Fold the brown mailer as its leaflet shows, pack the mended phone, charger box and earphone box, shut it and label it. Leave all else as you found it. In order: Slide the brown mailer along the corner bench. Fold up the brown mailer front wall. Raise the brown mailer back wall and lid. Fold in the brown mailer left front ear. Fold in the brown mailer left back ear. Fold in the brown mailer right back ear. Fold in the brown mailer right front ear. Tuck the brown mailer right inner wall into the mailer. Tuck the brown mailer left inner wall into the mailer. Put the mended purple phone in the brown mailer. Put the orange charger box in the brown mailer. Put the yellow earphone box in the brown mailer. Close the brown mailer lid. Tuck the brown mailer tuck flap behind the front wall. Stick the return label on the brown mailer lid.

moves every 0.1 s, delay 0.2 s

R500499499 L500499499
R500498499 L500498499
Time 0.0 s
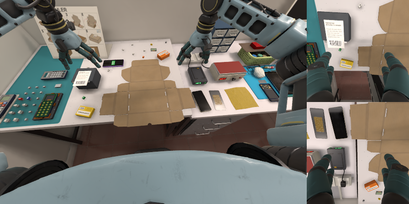C560 R548586362500600500400500491112t519434631i519566631m481566631r481434631e595542303 L422579346500600500600500509112t519566631i519434631m481434631r481566631e389535277

R500493499e498494501 L500493499e501494502
R500486499e499487501 L500486499e501487501
R500478499e499478501 L500478499e501478501
R501471498e499473501 L500471498e501473501
R501465498e498469501 L501465498e502469502
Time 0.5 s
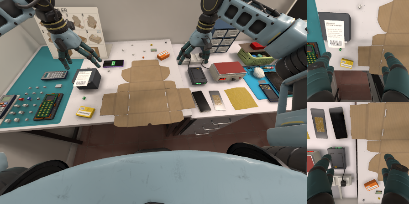C560 R548586362500600500400500491112t519434631i519566631m481566631r481434631e595541303 L421579346500600500600500509112t519566631i519434631m481434631r481566631e389534277

R501464498e498469501 L501465498e502469502
R500467499e498470501 L501467499e502470502
R500469499e498471501 L500469499e502470502
R500472499e498472501 L500471499e501472502
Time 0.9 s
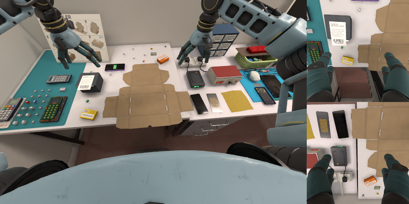C560 R548584362500600500400500491112t519434631i519566631m481566631r481434631e595540303 L422577346500600500600500509112t519566631i519434631m481434631r481566631e389533277

R500471499e498471501 L500471499e501471501
R500471499e498472501 L500471499e501472502
R500470499e498471501 L500470499e501471502
R500470499e498471501 L500469499e501470502
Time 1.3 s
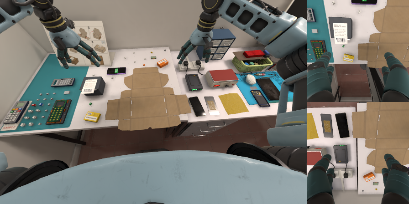C560 R548584362500600500400500491112t519434631i519566631m481566631r481434631e595541303 L422577346500600500600500509112t519566631i519434631m481434631r481566631e389534277

R500470499e498470501 L500470499e501470501
R500470499e498470501 L500470498e501470501
R500472498e499471501 L500472498e501472501
R500476498e499474501 L501477498e501474501
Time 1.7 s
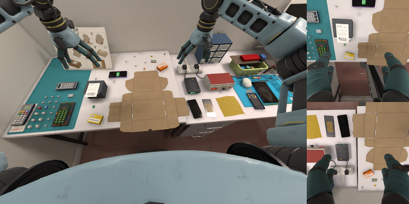C560 R548584362500600500400500491112t519434631i519566631m481566631r481434631e595540303 L421577346500600500600500509112t519566631i519434631m481434631r481566631e389533277

R500484498e499481501 L501484499e501481502
hold
R501497499
hold
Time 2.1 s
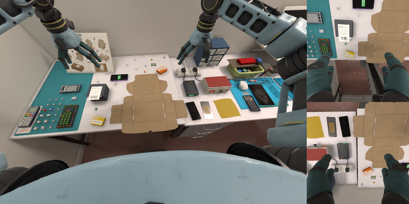C560 R548586362500600500400500491112t519434631i519566631m481566631r481434631e595541303 L422579346500600500600500509112t519566631i519434631m481434631r481566631e389534277

hold
hold
R500508498t500503500i500497500m500497500r500503500 L502508498t500497500i500504500m500504500r500496500
R499516497t500512500i500488500m500488500r500512500 L503516498t500488500i500512500m500512500r500488500
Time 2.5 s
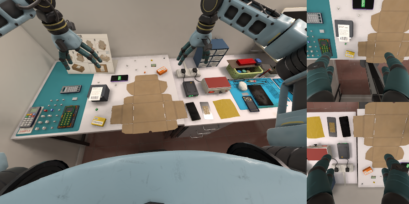C560 R548586362500600500400500491112t519434631i519566631m481566631r481434631e595542303 L422579346500600500600500509112t519566631i519434631m481434631r481566631e389535277

R499517497t500512500 L503517499t500488500i500512500m500512500r500488500
Rt500511500i500489500m500489500r500511500 Lt500489500i500511500m500511500r500489500
Rt500511499i500490499m500490499r500510499 Lt500489500i500511500m500511500r500489500
Rt500511500i500489500m500489500r500511500 Lt500489500i500511500m500511500r500489500
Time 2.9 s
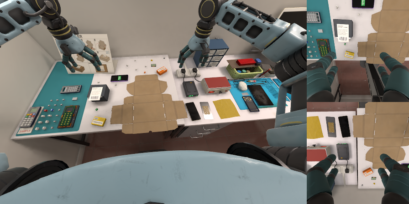C560 R547591362500600500400500491091t519447631i519554632m481554632r481446632e596544302 L422584346500600500600500509091t519553631i519446631m481446631r481554631e389537277

Rt500511500i500489500m500489500r500511500 Lt500489500i500511500m500511500r500489500
Rt500512500i500488500m500488500r500512500 L500499498t500489500i500511500m500511500r500489500
Rt500512500i500489500m500489500r500511500 Lt500489500i500511500m500511500r500489500
Rt500512500i500489500m500489500r500511500 Lt500488500i500511500m500511500r500489500
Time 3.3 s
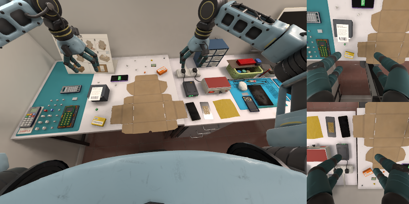C560 R547591362500600500400500491067t519459631i519543631m481543631r481457631e596544303 L422584346500600500600500509067t519541631i519457631m481457631r481543631e389537277

Rt500511500i500488500m500488500r500512500 Lt500488500i500512500m500512500r500488500
R501499498t500505500i500488500m500488500r500512500 Lt500494500i500512500m500512500r500488500
Rt500504500i500494500m500494500r500506500 Lt500495500i500506500m500506500r500494500
Ri500498499m500498499r500502499 Lt500498499i500502499m500502499r500498499
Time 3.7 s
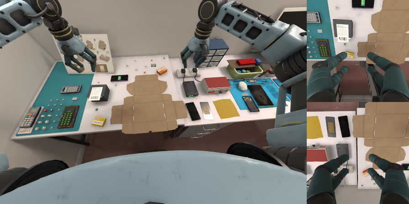C560 R547591362500600500400500491037t519474631i519528632m481528632r481472632e596544302 L422584346500600500600500509037t519526632i519472632m481472632r481528632e389537277

Rt500507499i500493498m500493498r500507498 Lt500493498i500507498m500507498r500493498
Rt500501500i500499500m500499500r500501500 Lt500499500i500502500m500502500r500498500
Ri500499500m500499500r500501500 Li500501500m500501500
L502500499500500499500
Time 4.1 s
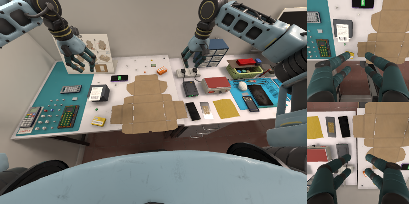C560 R548591362500600500400500491027t519479631i519522630m481522630r481478630e596544302 L422584346500600500600500509027t519521630i519478631m481478631r481522631e389537277

L508504499500500496500
L519510499500500490500e501502502
L535517499500499482500e501505503
L551522499500497474500e500505501
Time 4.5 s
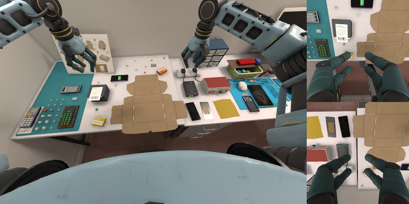C560 R548591362500600500400500491030t519477631i519523631m481523631r481477631e596544302 L425585346504600500600496509030t519523631i519477631m481477631r481523631e389537277

L566524499499493465500e500511503
L577521500498487457500e499513502
L582516503495479451500e499516502
L579509510492469448500e499517502
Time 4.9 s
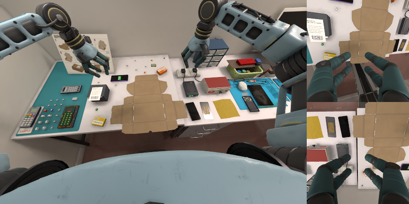C560 R548591362500600500400500491030t519477631i519523631m481523631r481477631e596544302 L444593346537593500592464515030t519523631i519477631m481477631r481523631e389540278

L569505520488458447500e499519502
Re498498501 L552504531482447449500e498519500
L530509540474436453500e498519499
Re498498501 L507521543465429458500e499517500
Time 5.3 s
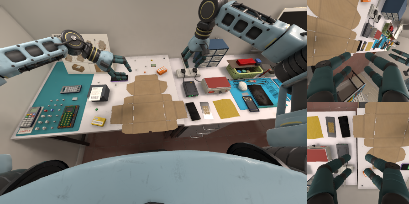C560 R548591362500600500400500491030t519477631i519523631m481523631r481477631e596544302 L469595352579559516545426550030t519523631i519477631m481477631r481523631e388545278

L485536540457425463500e499514499
L466555528453424468500e500512501
L452572511452425475500e500514500
L443582491452428482500e501512501
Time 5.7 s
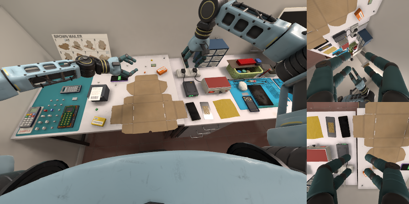C560 R548591362500600500400500491030t519477631i519523631m481523631r481477631e596543302 L469603367570541558460456580030t519523631i519477631m481477631r481523631e388549278

L439587470454433490500e501510501
L441582453457440496500e501507501
L447571444462448501500e502507502
L455556443468457504500e503505503
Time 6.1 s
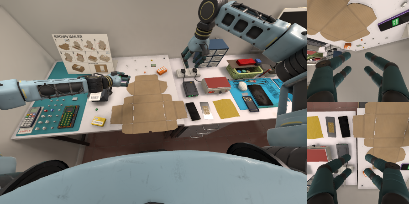C560 R548591362500600500400500491030t519477631i519523631m481523631r481477631e596543302 L449630362528567569407500537030t519523631i519477631m481477631r481523631e388553278

L466541449475467505500e503504503
Re498504502 L477527461483478505500e502501503
L487515476490488503500
hold
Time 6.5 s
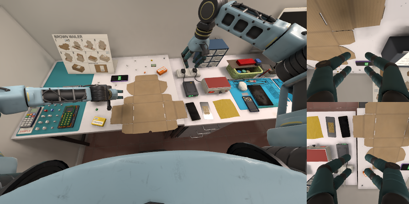C560 R548591362500600500400500491030t519477631i519523631m481523631r481477631e596543302 L437646347501585552400502499030t519523631i519477631m481477631r481523631e388555278

L498501496498498501500
hold
hold
hold
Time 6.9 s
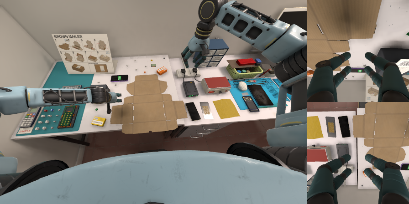C560 R548591362500600500400500491030t519477631i519523631m481523631r481477631e596544302 L434648342496588547400500491030t519523631i519477631m481477631r481523631e388554278

hold
hold
hold
L500499498
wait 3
R500500499
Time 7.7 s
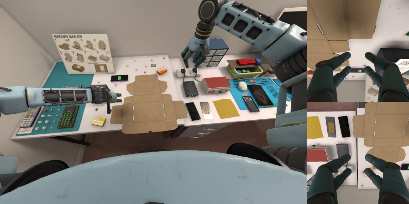C560 R548591362500600500400500491030t519477631i519523631m481523631r481477631e596544302 L434648342496588547400500491030t519523631i519477631m481477631r481523631e388554278

R502509502503502498500
R507529509509507493500e500504500
R513556515519511488500e504509498
R516581517527511486500e507513496
R512597510533506489500e510519495
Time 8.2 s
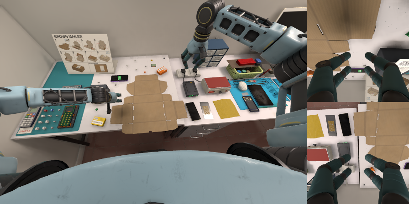C560 R549598365506600508400507497030t519477631i519523631m481523631r481477631e596545302 L434648342496588547400500491030t519523631i519477631m481477631r481523631e388554278

R501604492532498497500e512520492
R487600470526490506500e513521490
R477587451516485513500e512519490
R475566447508485515500e509514492
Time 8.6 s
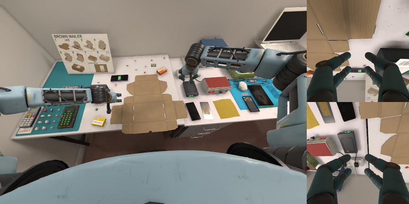C560 R552630366515590540401514504030t519477631i519523631m481523631r481477631e600551300 L434648342496588547400500491030t519523631i519477631m481477631r481523631e388554278

R481541458502489512500e507507494
R489520475
hold
hold
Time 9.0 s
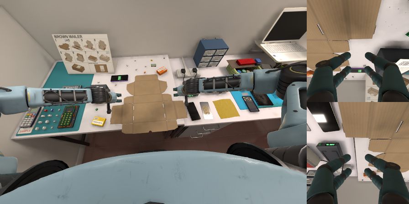C560 R545648353497588547400501491030t519477631i519523631m481523631r481477631e602555298 L434648342496588547400500491030t519523631i519477631m481477631r481523631e388554278

hold
hold
R500513506t500503500i500497500m500497500r500503500e496513502 L500512506t500497500i500503500m500503500r500497500e505512504
R500526514500500501500t500506498i500493498m500493498r500507498e490522505 L499525513t500495499i500507499m500507499r500492498e510521508
R499536520t500502500i500497500m500497500r500503500e483526509 L499536519t500498500i500503500m500503500r500497500
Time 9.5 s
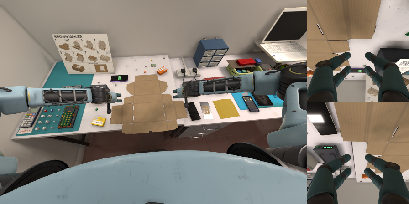C560 R544648352496588547400500491030t519477631i519523631m481523631r481477631e602555298 L434648342496588547400500491030t519523631i519477631m481477631r481523631e388555278

R499536521t500507498i500490497m500490497r500510497 L499537520t500493498i500509497m500509497r500490497
R499532516t500499501i500502501m500502501r500498501 L499532516t500501500i500499500m500499500r500501500
R499526510i500503501m500503501r500497501 L499526510
R499520504 L499520504
